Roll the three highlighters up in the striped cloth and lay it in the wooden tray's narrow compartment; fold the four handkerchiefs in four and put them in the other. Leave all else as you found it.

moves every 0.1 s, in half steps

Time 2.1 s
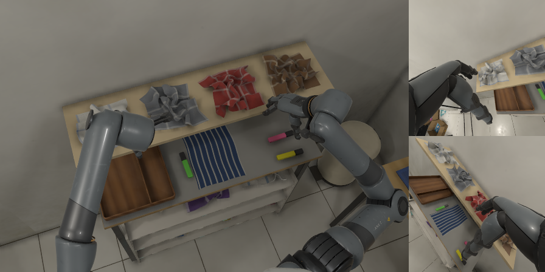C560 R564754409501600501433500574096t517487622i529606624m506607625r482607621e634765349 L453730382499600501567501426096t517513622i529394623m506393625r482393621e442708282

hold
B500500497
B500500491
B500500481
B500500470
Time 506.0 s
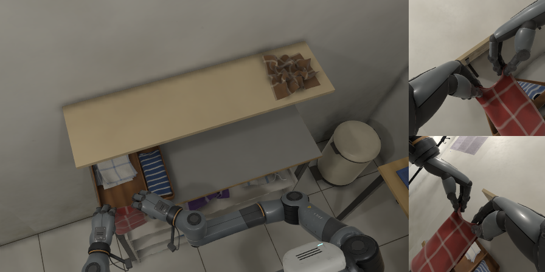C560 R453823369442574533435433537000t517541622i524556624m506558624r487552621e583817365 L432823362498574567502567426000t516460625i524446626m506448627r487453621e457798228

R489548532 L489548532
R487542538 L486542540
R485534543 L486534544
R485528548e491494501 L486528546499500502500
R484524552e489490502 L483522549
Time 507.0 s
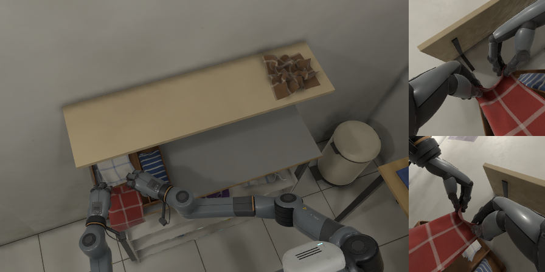C560 R444837394442574533435433537000t517541622i524556624m506558624r487552621e577816362 L423837387498575566502566425000t516460625i524446626m506448627r487453621e449810254

R495500520e492486506 L493500519
Re497494503
R500498500
hold
hold
hold
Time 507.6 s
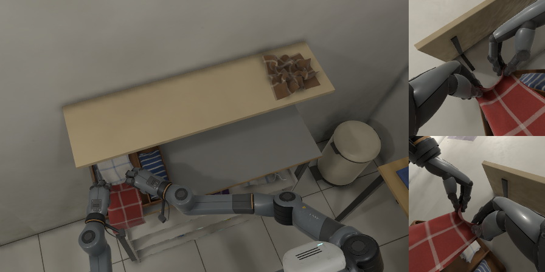C560 R443837396442574533435433537000t517541622i524556624m506558624r487552621e576814363 L423837389498575567502567425000t516460625i524446626m506448627r487453621e448811256

hold
hold
hold
hold
hold
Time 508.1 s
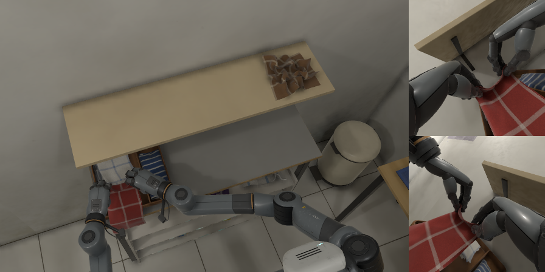C560 R443837396442574533435433537000t517541622i524556624m506558624r487552621e576814363 L423837389498575567502567425000t516460625i524446626m506448627r487453621e448811256

R498496506 L500496506
R496492511501500503500 L498492512502500501500
R494488517e494486506 L494486517504500499500
R493488521501500503500e492478512 L493484521
R493486525501500503500e490480509 L493484525504502499500
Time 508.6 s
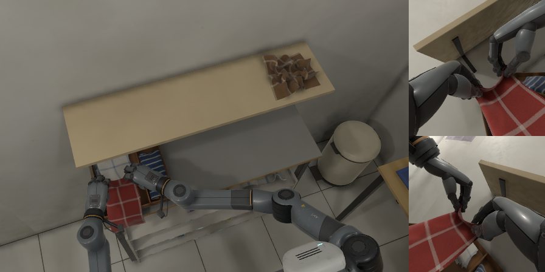C560 R442834400440573534437431536000t517541622i524556624m506558624r487552621e574811364 L421834393498573568502568427000t516460625i524446626m506448627r487453621e447811259

R493484525501500503500e489480507 L491482524
R491482524503500503500e489476507 L493482525504500501500
R491484524502500505500e487474506 L491482524504500501500
R491484524e487474506 L492484523504500499500
R493484525501500503500e488474504 L492482523504500499500
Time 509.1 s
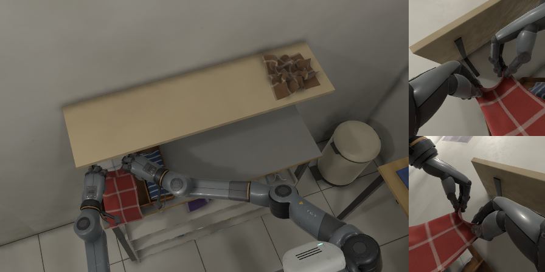C560 R439829407438570535439429535000t517541622i524556624m506558624r487552621e571805366 L419829400499570571502571430000t516460625i524446626m506448627r487453621e446811266

R494484523503500503500e486476504 L493484525504500499500
R492484523e485476501 L494484523504500501500
R493488519501500503500e485480499 L493486519504500501500
R497490516e489484500 L495490513
L498496506
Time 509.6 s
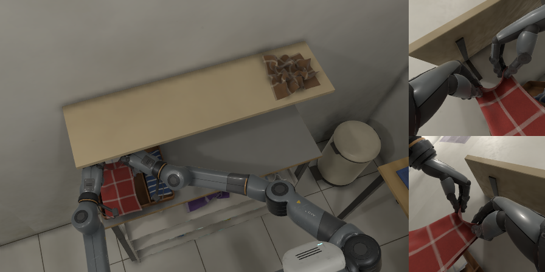C560 R438826412437568536441427534000t517541622i524556624m506558624r487552621e567799366 L417826405499568573501573432000t516460625i524446626m506448627r487453621e446811272

hold
R500498500
hold
hold
hold
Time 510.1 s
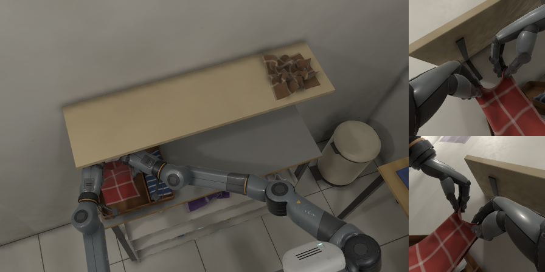C560 R437826412437568536441427534000t517541622i524556624m506558624r487552621e567798366 L417826405499568573501573432000t516460625i524446626m506448627r487453621e446811272

hold
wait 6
R502496494 L504496495
R504492489499500502500 L506492489
R509488482 L507488481
R511484476 L508484477
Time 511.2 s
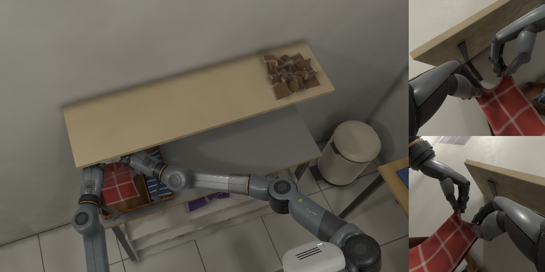C560 R439824409436568536441427534000t517541622i524556624m506558624r487552621e569799368 L418824402498568573501573432000t516460625i524446626m506448627r487453621e445810269

R512484472 L509484474
R510486472 L509488474501500498500
R509488474 L509488474
R509490474 L511488474
R512490472 L512490472
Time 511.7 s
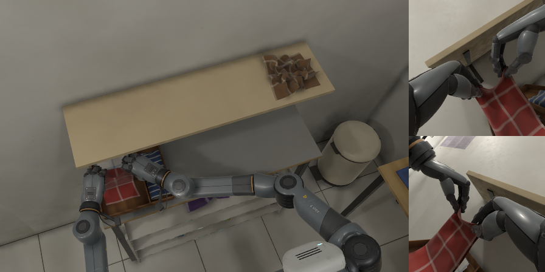C560 R441821402436568536441427534000t517541622i524556624m506558624r487552621e574798372 L421821395499568573502573432000t516460625i524446626m506448627r487453621e445808261

R512490472 L512490472
R513490471499500497500e512486513 L512490472497500501500
R512490472e512484513 L510492472
R510494478 L508494477
R505496485 L507496486
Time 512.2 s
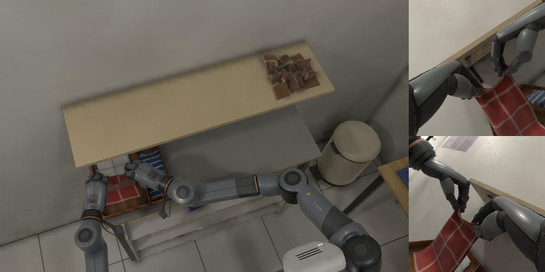C560 R444819395437569536440428534000t517541622i524556624m506558624r487552621e578796375 L424819388498569572501573431000t516460625i524446626m506448627r487453621e446805253

R503498492 L505498493498500499500
hold
hold
hold
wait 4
R501494498 L501494498
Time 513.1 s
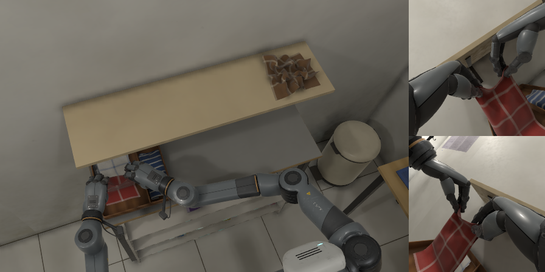C560 R445818394437569536440428534000t517541622i524556624m506558624r487552621e578796375 L424818387499569572502572431000t516460625i524446626m506448627r487453621e446804252

R501488496499500497500 L501488496
R504480495 L503480492
R505474491 L506474489
R508474488 L507476486498498499500
R509476486499500497500 L506478483
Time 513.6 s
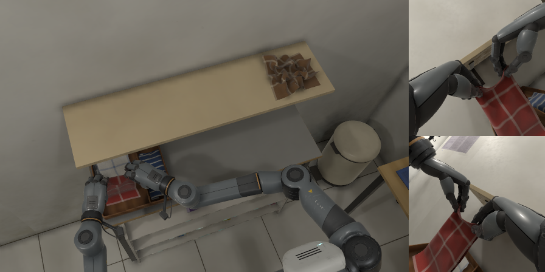C560 R446813392438570535439429535000t517541622i524556624m506558624r487552621e579793377 L425813384498570571502571430000t516460625i524446626m506448627r487453621e445800249

R509478482e503476510 L509480482498500499500
R507482479499500497500 L509480482
R509486480 L507484479497500501500
R510486478 L510486478
R511488476501500498500 L511488476
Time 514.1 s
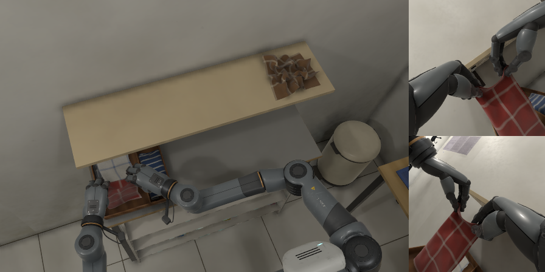C560 R448808386439572535438430536000t517541622i524556624m506558624r487552621e581788379 L428808379498571570502570429000t516460625i524446626m506448627r487453621e446794243

R511492476 L511492476
R509494482 L509494480498500499500
R505496487498500499500 L505496487
R503498492 L504498495
hold
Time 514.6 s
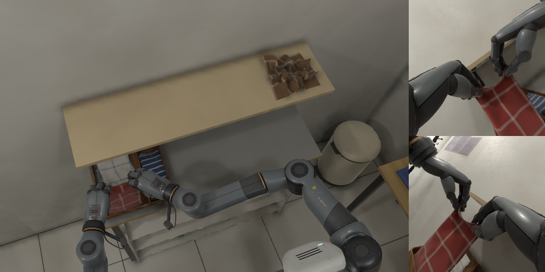C560 R450807382440572534437431536000t517541622i524556624m506558624r487552621e581788380 L430807375498572570502570428000t516460625i524446626m506448627r487453621e448791239

hold
hold
hold
hold
hold
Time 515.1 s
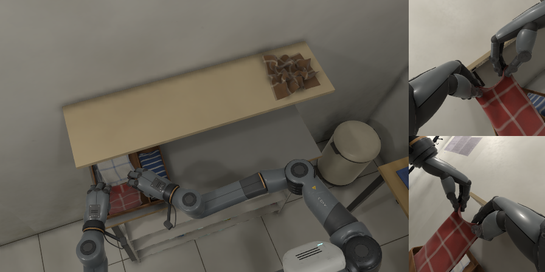C560 R450807382440572534437431536000t517541622i524556624m506558624r487552621e581788380 L430807375498572570502570428000t516460625i524446626m506448627r487453621e448791239

hold
hold
hold
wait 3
R499504504 L499504502
R497510508 L496510505500502500500
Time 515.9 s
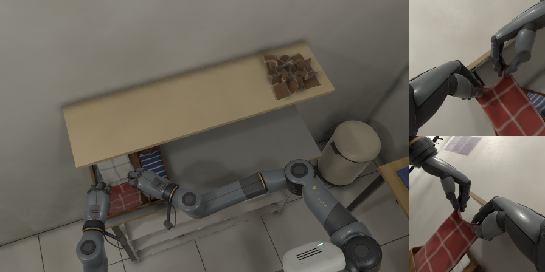C560 R450808383440572534437431536000t517541622i524556624m506558624r487552621e581788379 L429808375498572570502570428000t516460625i524446626m506448627r487453621e448792239

R496514511 L493514513
R494516517e499504497 L494516517
R493516521502500501500e497506497 L491514520
R492514523e495506496 L493512521
R490512522501500503500e493506495 L493512521502500501500
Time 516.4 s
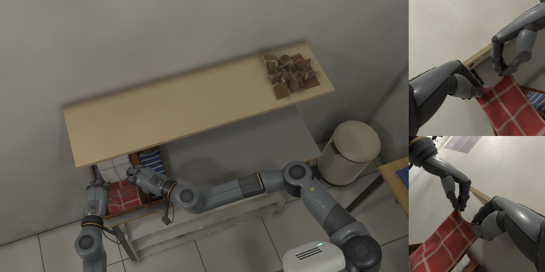C560 R448812388440572535438430535000t517541622i524556624m506558624r487552621e580790379 L427812380499572570501570428000t516460625i524446626m506448627r487453621e446795244

R491510520 L490512522
R491512520 L490512522502500501500
R493514521 L493514521
R493516519 L493516519
R493518519 L493516519
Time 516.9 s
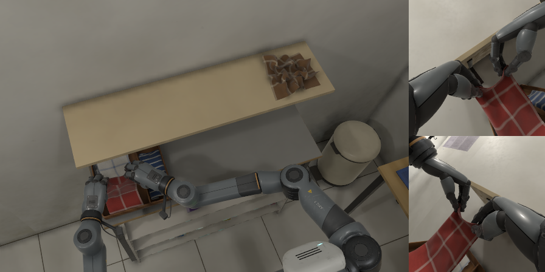C560 R445816393439571535438430535000t517541622i524556624m506558624r487552621e579792377 L424816386499571571501571429000t516460625i524446626m506448627r487453621e445800250

R492518516 L494518517
R494518517 L492520516e503524520
R494518517 L494520517
R495520515 L497518516
R495516513 L496514511
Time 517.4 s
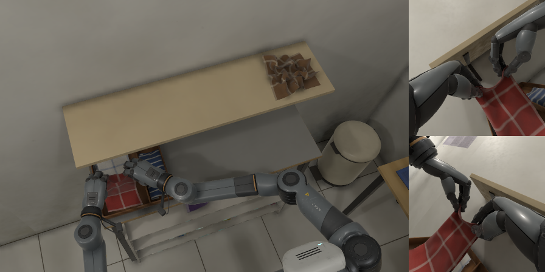C560 R443821398439571535438430535000t517541622i524556624m506558624r487552621e577796375 L423821391499571571501571429000t516460625i524446626m506448627r487453621e445805256

R497510509 L497510508
L499504504
hold
L500500500
R500500500
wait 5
R499506504 L499506504
